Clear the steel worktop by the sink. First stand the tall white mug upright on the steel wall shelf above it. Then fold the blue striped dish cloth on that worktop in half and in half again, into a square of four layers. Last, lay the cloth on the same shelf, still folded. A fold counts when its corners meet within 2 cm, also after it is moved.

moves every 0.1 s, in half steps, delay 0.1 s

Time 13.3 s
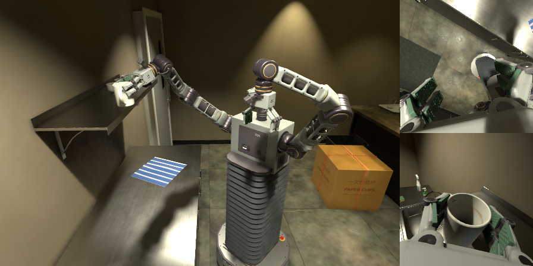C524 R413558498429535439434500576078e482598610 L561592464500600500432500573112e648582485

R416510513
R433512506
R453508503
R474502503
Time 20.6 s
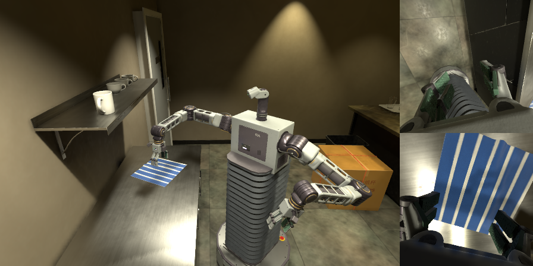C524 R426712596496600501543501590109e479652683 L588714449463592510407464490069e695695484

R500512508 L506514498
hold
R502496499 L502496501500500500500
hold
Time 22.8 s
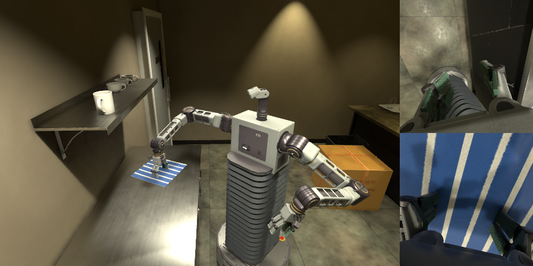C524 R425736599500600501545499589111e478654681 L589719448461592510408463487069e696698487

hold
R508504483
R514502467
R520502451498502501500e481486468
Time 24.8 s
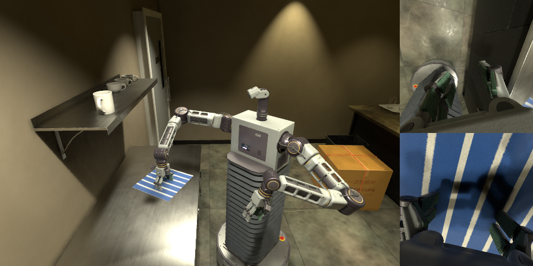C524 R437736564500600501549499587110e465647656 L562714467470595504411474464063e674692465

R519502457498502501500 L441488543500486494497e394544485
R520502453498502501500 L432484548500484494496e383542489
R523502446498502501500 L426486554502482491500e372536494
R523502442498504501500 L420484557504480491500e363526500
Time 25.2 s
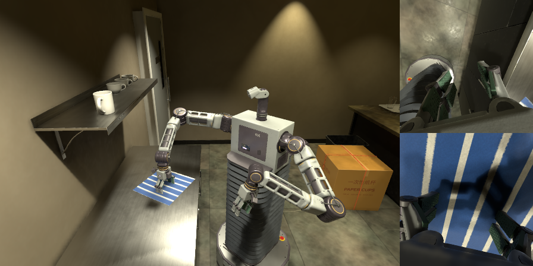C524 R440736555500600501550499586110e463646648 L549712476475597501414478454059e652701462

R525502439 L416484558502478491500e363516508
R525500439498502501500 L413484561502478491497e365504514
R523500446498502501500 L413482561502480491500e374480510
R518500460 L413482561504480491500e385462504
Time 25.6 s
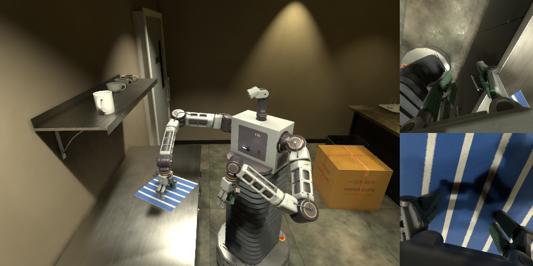C524 R445736541500600501552499585110e461645636 L528709491484599499422487439056e622705463

R515486477498502501500 L415482561504478491500e391448505
R508468492498502501490 L414482563502478493496e398432505
R492448508498500501493 L414482563502478493500e405422507
R476440525498500501477 L415482561504478493500e409414515
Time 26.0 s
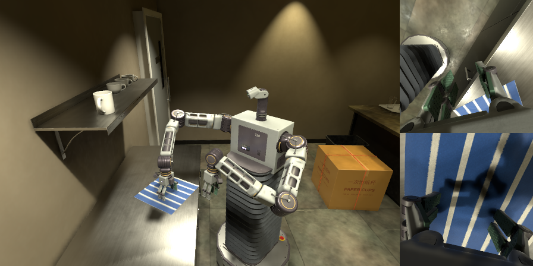C524 R446732537500600500553500585101e461643632 L508705504492600498432493427052e598694465

R459448540 L415486561504480493500e413412524
R444462553500500500462 L413490559504480493494e416412535
R435470559 L414508557505484495500e423420544
R434472562502500499472 L415526552504488499497e432448554
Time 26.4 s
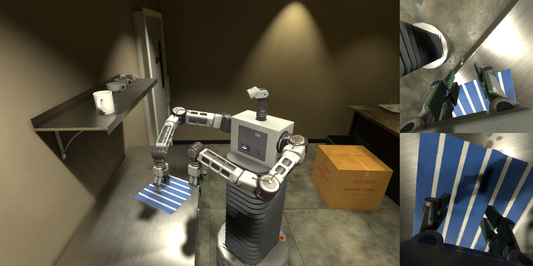C524 R436723546500600499553500585066e462641641 L489704518500600498444498417046e578674471

R439474558 L424540548502494501500
R443474555500500500484 L433550543
R454476544 L449544533503500503500
R467482532501500502500e502496506 L467532522
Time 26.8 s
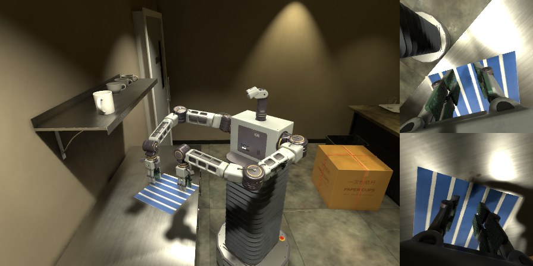C524 R422718559501600499553500585040e463642649 L472713528501600499447500415042e564668484

R485488514 L484516511
R497492505
R504498501
hold
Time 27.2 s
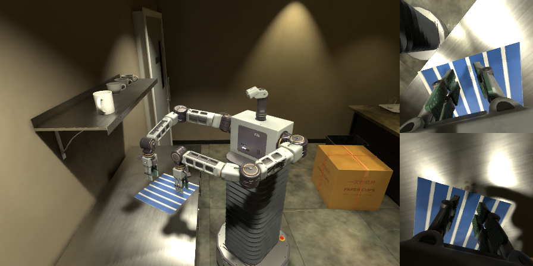C524 R418716562500600500553500585040e464641652 L469716531500600499447500415042e561669489

L502498499
hold
R502502499 L502502499
R502516499 L503514497
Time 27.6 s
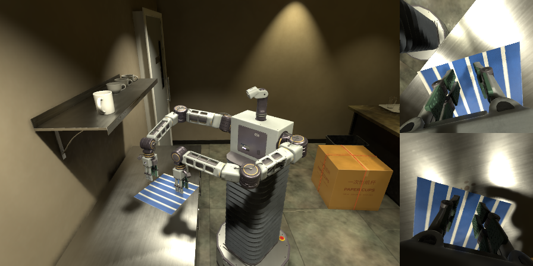C524 R418717562500600500553500585040e464641652 L469717531500600500447500415042e561669489

R501534502 L503530497
R499548502 L501544496
R498550501500498500500 L501546496500498500500
R500538500 L501536498
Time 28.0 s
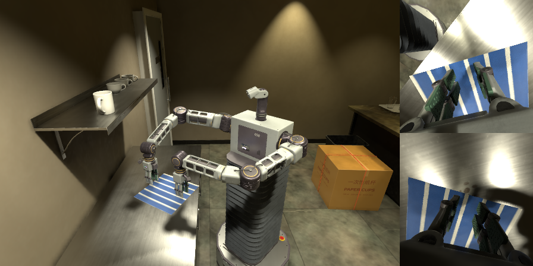C524 R418726562500600500553500585040e463644651 L468725530500600500447500415042e562672490

R502526501 L501524498
R502518501 L504520499
R504514501 L504516501
R504506499 L504506501500500500497
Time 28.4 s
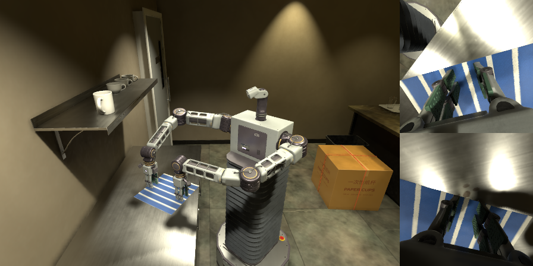C524 R417732562500600500552500585040e463646649 L468730529500600500448500415042e562674490

hold
hold
hold
hold
R502502501 L502504499
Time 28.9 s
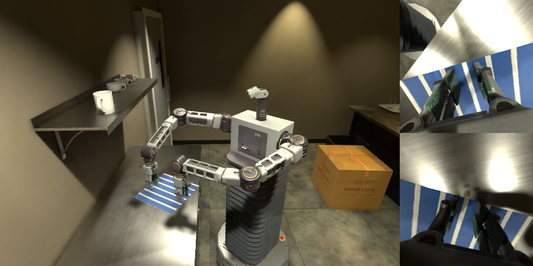C524 R417732562500600501552500585040e463646649 L468730529500600499448499415039e562674491

R502502501498500501495 L502502499502500499497
R504500499 L504502499
R506500498500500500490 L506502498501500502493
hold
R506502498498500501496 L508502498502500499494
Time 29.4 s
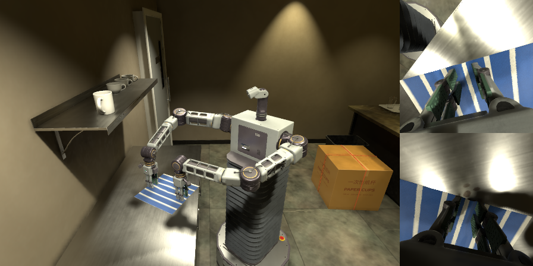C524 R418732562500600501552500585030e463646649 L468730529500600499448499415032e562674490

R508502498 L508502498
R508502498499500498490 L508502498500500500490
R508502498499500498490 L508502498500500500490
R506500498500500500491 L505502496502500499491
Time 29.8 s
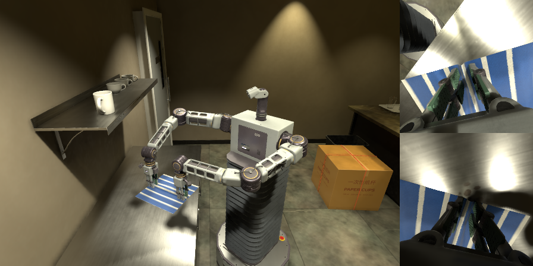C524 R418732562500600500552500585018e463646649 L469730529500600499447499415018e562675489

R506500498 L505502496
R508500498500500500493 L507502496500500500493
L508500498
R506498500498500499495 L506500498500500500495
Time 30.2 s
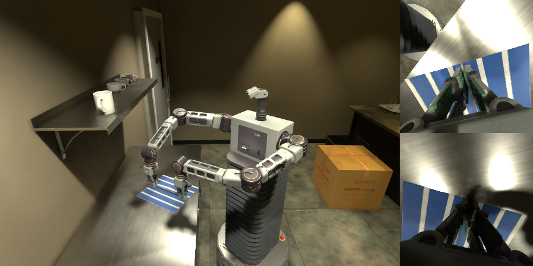C524 R419732561500600501552500585004e463646649 L469731528500600500447500415004e563675489

hold
L504498501
hold
hold
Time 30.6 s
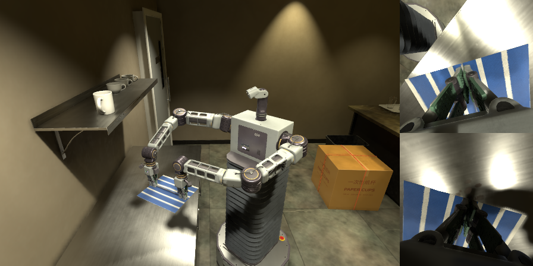C524 R419732561500600500552500585002e463646649 L470731528500600500447500415003e563675488

R501480496e499488490 L501480496499500502500
R499458490497502503500 L497458490497500503500
R496436485495500504500 L496436485495500504500
R494426485495500504500 L495426483495500504500
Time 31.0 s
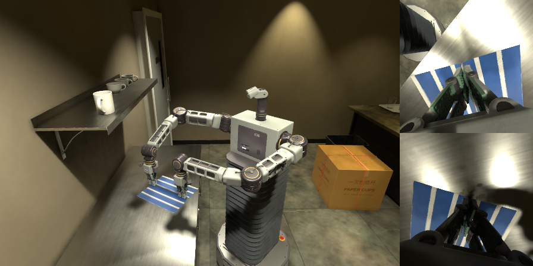C524 R418727560499600498553502585002e463644649 L469725527499600498447498415003e563673488

R490418478493500506500 L490420478493500504500
R486414473491500506500 L486416473489500505500
R485412469488500508500 L483414469488500508500e491456506
R483412467488500508500 L483414467488500508500e492456508
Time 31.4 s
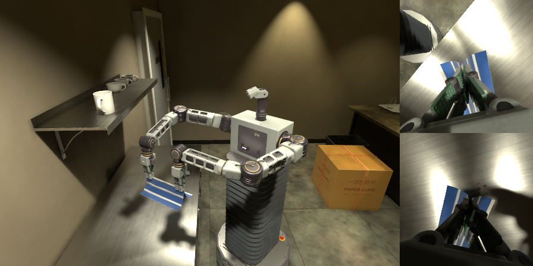C524 R415710555495600492552509585002e464641650 L466708522495600491448490415003e562664487

R485414467486500508500 L485416467486500508500e491458511
R488424472484500511500 L486424473484500511500
R498462494479500514500 L498464492479500514500
R511504518471500516500 L512504515471500516500
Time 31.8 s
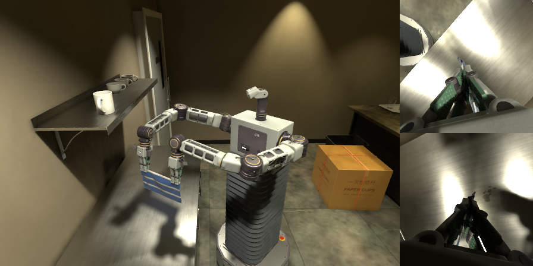C524 R411693548488597481551522583002e464637649 L462692515488597481449478417003e561655487

R519528532467500517500 L521528532468500519500
R523534537468500519500 L525532537468500519500
R528532540468500519500 L530532540470500519500
R531528543468500519500 L531528543470500519500
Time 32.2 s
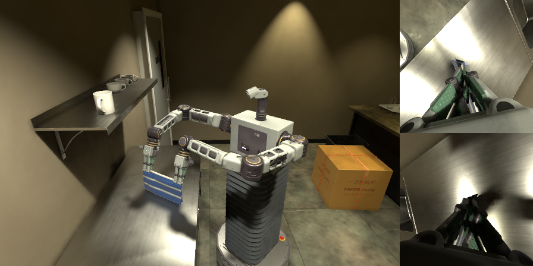C524 R415700555475588460546548575002e470645668 L466698522475588459454452426003e562654485

R531528545470500519500 L531528543469500517500
R531534545470500519500 L531532543469498517500
R526542543469500517500 L528542542471500516500
R523550537471500516500 L527550538471500516500e476490542
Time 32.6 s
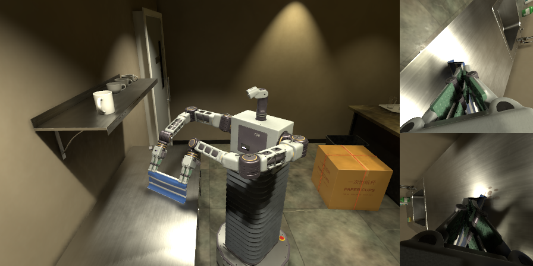C524 R421707565463572441538569561002e483655688 L472705532464572441462430439003e560655489

R524554535477500515500 L524556535477500515500e473492545
R524554535482500511500e545524535 L524556535484500511500
R524554535489500507500 L526556534491498505500
R527556536 L527556536
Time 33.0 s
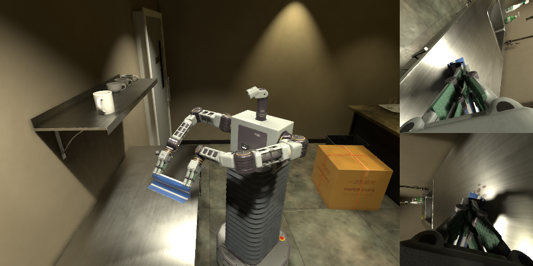C524 R426719573457558431530582549002e495661699 L477718540457558431469418451003e555655497

R528552540e524494518 L528550540500500500500
R526542543 L530542542
R525526539 L527524538
R521508532 L523510531
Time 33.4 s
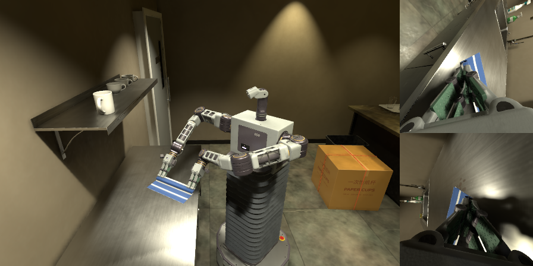C524 R432730581457557430530582549002e503662703 L482729548457557430470418451003e553662504

R513500517 L513500517
L505498505
hold
hold
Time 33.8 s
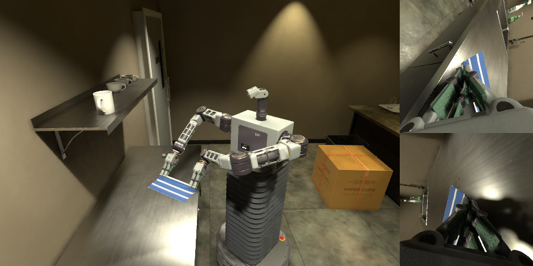C524 R434731584457557430530582549002e507662706 L484729551457557430470418451003e552663507

hold
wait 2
L506496498
hold
hold
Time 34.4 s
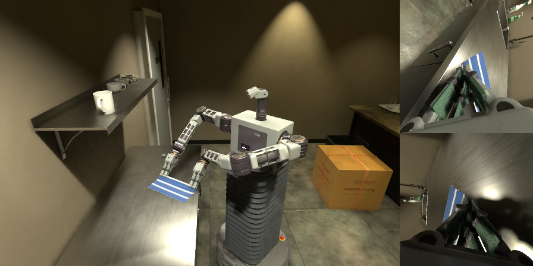C524 R433731584457557430530582549002e507662706 L484729551457557430470418451003e552663506

hold
R503496503500500500510 L504496501500500500510
R503496503500500500520 L505496503500500500520
R505496503 L505496505
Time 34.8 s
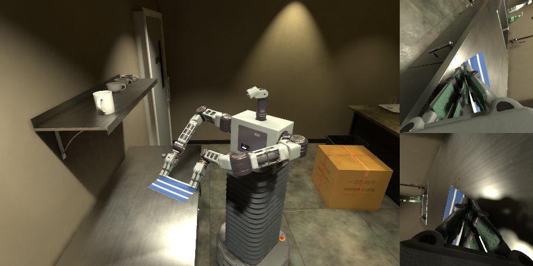C524 R433731585457558430530582549011e507661706 L485729551457558430470418451011e552663506

R508496506500500500508 L508496506500500500509
R511482511 L509482512
R515468517501502498504 L515464517502500499503
R518458512501506496500 L521450509503502497500
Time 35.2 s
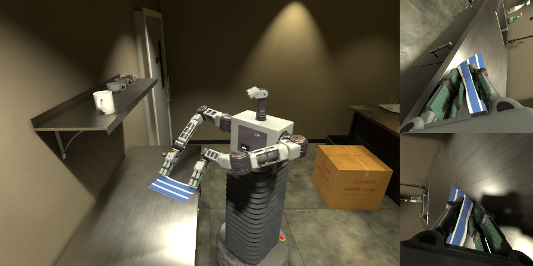C524 R434729586457557430530582549025e509661707 L485728553457557430470418451026e552662507

R518458503502512491500 L531444492506506492500e511460464
R515472488504520484500 L541442462515510486500e527422432
R514486475505526480503e473520485 L552444438519514480500e547392413
R510490470505528480500 L556444425523516477500e566378409
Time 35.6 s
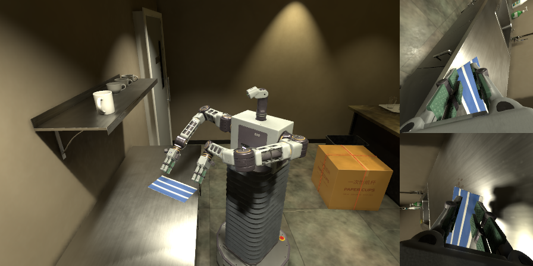C524 R437722587455562435540579547030e512661708 L492717551458564436462423448030e555652498

R512496474507530479500 L562456423522516475500e583384415
R512490474507530479500 L564456424519514478500e592388427
R513492474504530478500 L568466423518512481500e600398440
R512492476504528478503 L568478423516510483500e603410451
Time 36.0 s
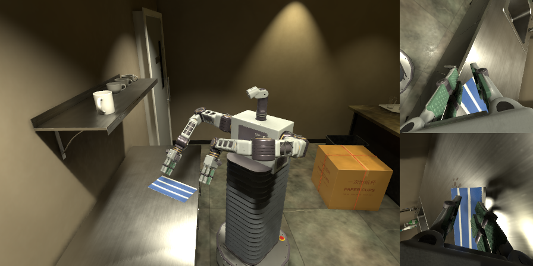C524 R439721581452571448561569539033e503663703 L504707534462579451444439444030e572627480

R510492476505526480504 L566486422515508486500e602430457
R510492476505526482500 L564492422513508486500e600454458
R512492474505528480500 L564494424511508487500e602484449
R512492474505528480500 L566492424509508489500e606494454
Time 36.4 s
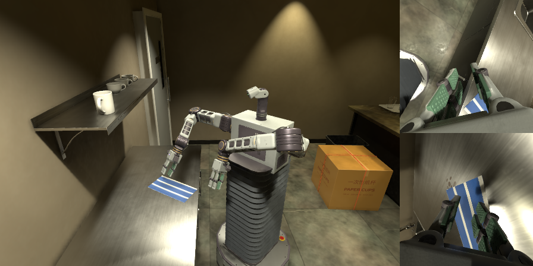C524 R441720575455581462579556524037e491659695 L519704515469588464433453443030e595611469

R512492476505528480500 L568494421511506489500e611502457
R512492476505528480503 L568492423511506489500e613504465
R512492474505528480500 L568492423509508487500e609510472
R513492474507528479500 L568494421509508487500e611524474
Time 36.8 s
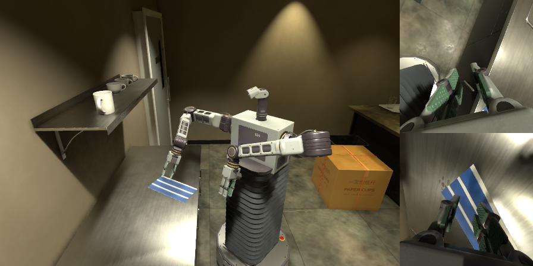C524 R443719569461588474590542507040e480654685 L533703498475593473426464443030e620611459

R512492476507528479500 L568494421511508487500e610538478
R512492474505528480503 L569494419511508487500e606544486
R512492474505528480500 L569494419509508487500e601546491
R513490474504528478500 L570492416509508487500e595546499
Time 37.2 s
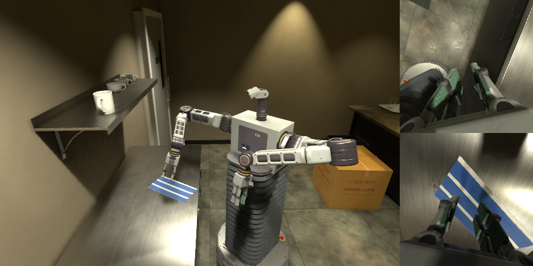C524 R445718564471595486595528488043e472649673 L547702480482597482419475446030e645618454

R513490474504530478500 L570492416511508487500
R512492474505530480500 L570494416511508487500e576564504
R512492474505528480500 L570494416509508487500e563576503
R512492474506528478504 L570494416509508487500e552568507
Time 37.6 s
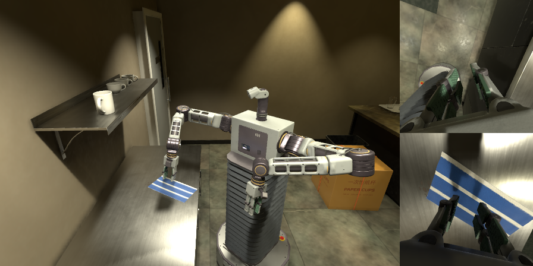C524 R447717558484599494594513468043e467645662 L562701462490599492414487450030e666631455

R512490476505528480500 L567494419509508487500
R509492481503524482500 L558494432507506488500
R506494486503516487500 L543494451504504491500
R504496493502510493500 L525494470502502493500
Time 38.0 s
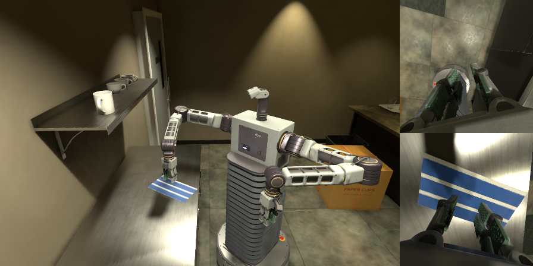C524 R449716553497600499588503452047e464643653 L574700448497600499411497454030e677643457

L511496489
hold
hold
hold
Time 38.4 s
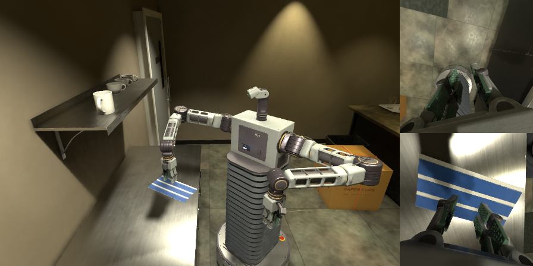C524 R449715552500600500585501448047e464642651 L577700444500600500411500455030e678644458

hold
hold
L498498501
R501498504
hold
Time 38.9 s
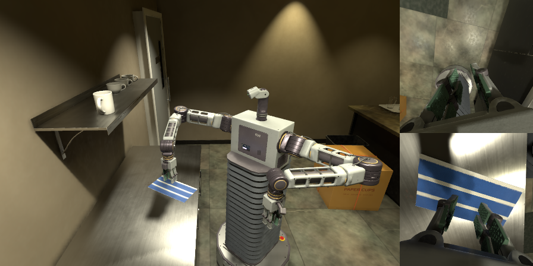C524 R449715552500600500585501448047e464642651 L577700444500600500411500455030e677643457

hold
hold
R504514505
R506534509499502498500
R508550512
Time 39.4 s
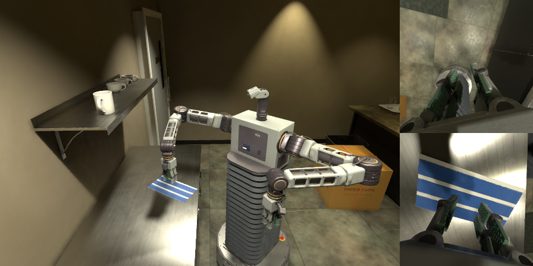C524 R449717552499600500585501448047e464643651 L577700444500600500411500455030e677643457

R508554512
R506544509
R505530505
R503522503
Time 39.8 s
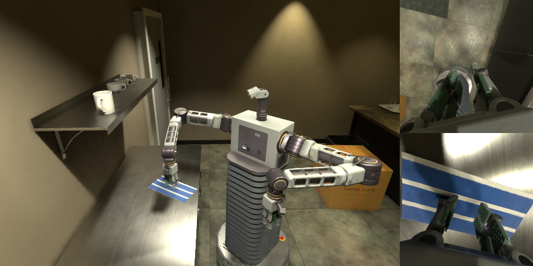C524 R451728554501600500585500447047e464646652 L576700444500600500411500455030e677643457

R503518503e498500492
R501510502e498496494
hold
hold
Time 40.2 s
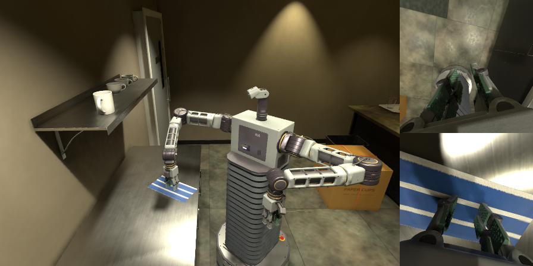C524 R451732554500600500585500447047e463647651 L577700444500600500411500455030e677643457

hold
R500502500500500500494
R500500500500500500490
R500500500
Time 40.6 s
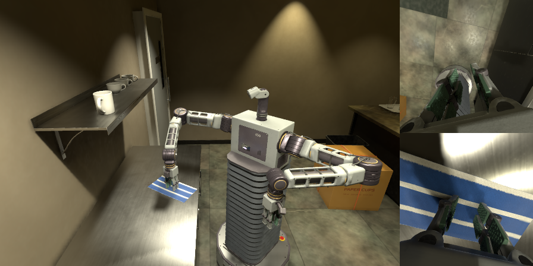C524 R451732554500600500585500447038e463647651 L577700444500600500411500455030e677643457

R500502500498500501492
R499502498
R500502500500500500490
R500502500500500500490
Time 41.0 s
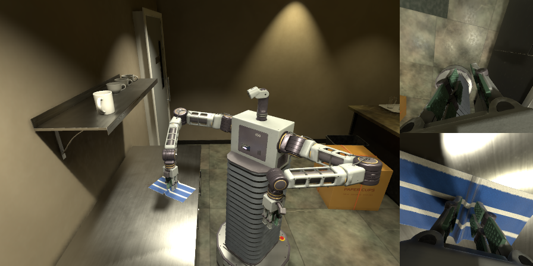C524 R451732554500600500585500447027e463647651 L577700444500600500411500455030e677643457

R500502500499500498490
R499502498
R498500499500500500494
R498500501500500500495
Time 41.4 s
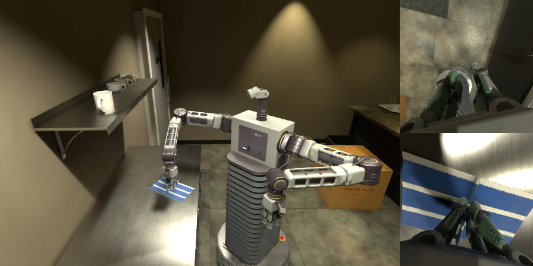C524 R450732553500600500585500447009e463647650 L577700444500600500411500455030e677643457

R500500500
hold
hold
hold
R501486502
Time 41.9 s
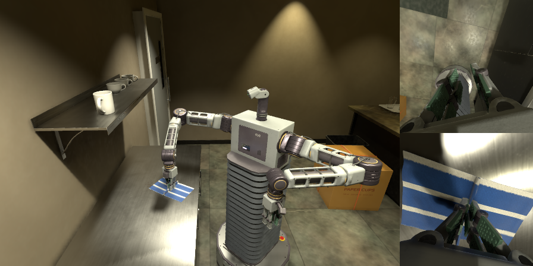C524 R450732553500600500585500447005e463647649 L577700444500600500411500455030e677643457

R501470502
R502452501
R502446501
R502454501
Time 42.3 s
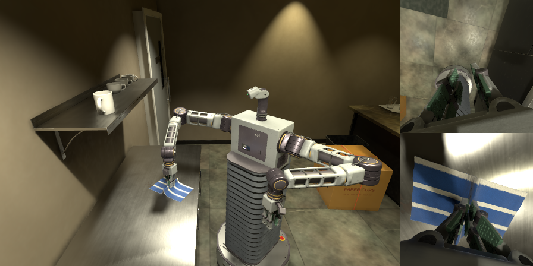C524 R450725553500600500585500447005e463646650 L576700444500600500411500455030e677643457

R502468501
R501482502
hold
R501498502
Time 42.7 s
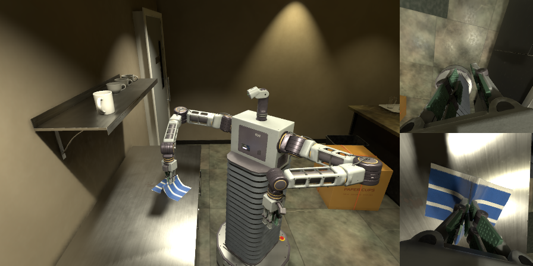C524 R450720553500600500585500447005e464644652 L577700444500600500411500455030e677643457

hold
hold
R508478498
R514456492
R525434485500496500500e500474485
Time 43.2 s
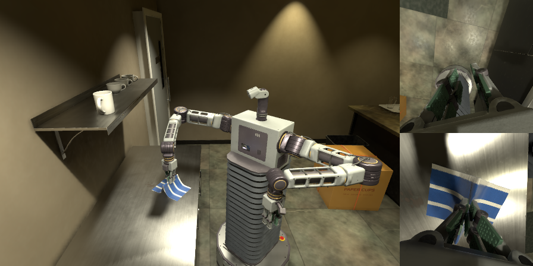C524 R451717552500600500585500447005e464644651 L576700444500600500411500455030e677643457

R535422478500490500500e500466477
R546414471500486500500
R555416464500482500500
R565430457499480498500
